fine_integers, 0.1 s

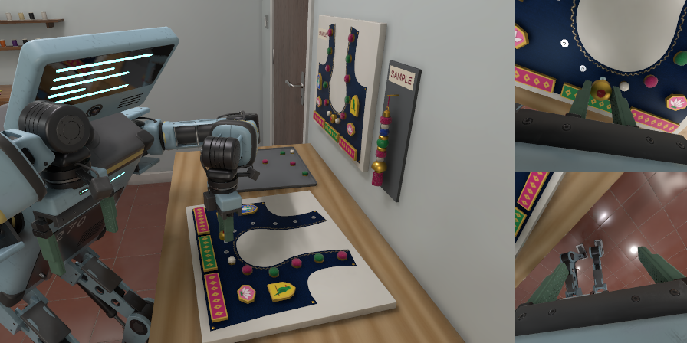R 358 -213 219, 0 0 -100, 0 -100 0, 110. L 470 80 78, -1 0 -100, 70 -71 0, 31. Base. Camera 811 -576 590, -33 84 -43, 93 36 -1
35765,-21331,21888,31407,1,-4,11000,46964,7972,7780,-29028,-11944,81,3057,0,0,0

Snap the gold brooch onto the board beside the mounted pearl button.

35760,-21309,21854,31411,3,-3,11000,47262,7402,7829,-29037,-11947,2,0,-13,5,0
